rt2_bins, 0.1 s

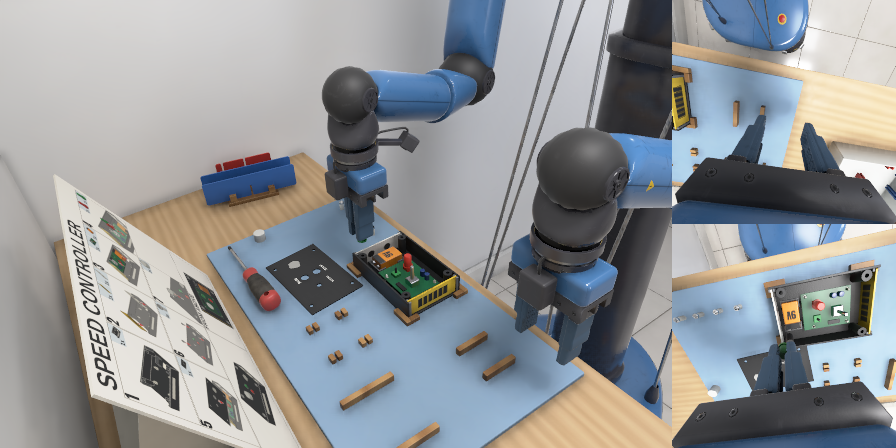R 438 -108 90, 0 -1 -100, 0 100 -1, 10. L 389 215 95, 0 0 -100, 0 100 0, 50. Camera 774 460 566, -37 -73 -57, -85 52 -10

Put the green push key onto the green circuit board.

0 124 141 126 128 128 128 255 128 128 128 128 128 128 120
